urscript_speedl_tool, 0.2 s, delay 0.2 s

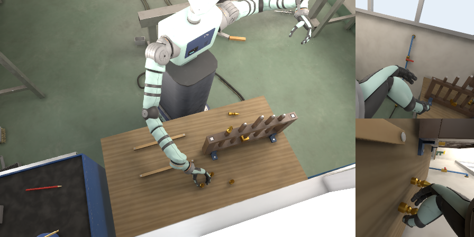R 145 1194 170, 23 65 -73, 96 0 29, 35, tips 13 16 104, 18 63 105, 3 63 105. L 622 841 840, -54 50 -68, -79 0 62, 56, tips 13 -5 104, 18 -74 106, 4 -74 105. Base. Camera 1224, 1 91 42, 100 -1 0

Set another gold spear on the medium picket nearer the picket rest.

speedl(in_tool([0.002, 0.001, 0.000, 0.00, 0.00, 0.00]), a=5) # right
rq_move(152) # right
set_thumb([0.002, 0.015, 0.000]) # right
set_index([-0.003, -0.006, 0.000]) # right
set_middle([0.000, -0.011, 0.000]) # right
speedl(in_tool([0.000, 0.002, -0.001, 0.00, 0.00, 0.00]), a=5) # left
rq_move(77) # left
set_thumb([0.000, 0.000, 0.000]) # left
set_index([0.000, 0.000, 0.000]) # left
set_middle([0.000, 0.000, 0.000]) # left
set_base([0.000, 0.000, 0.00])
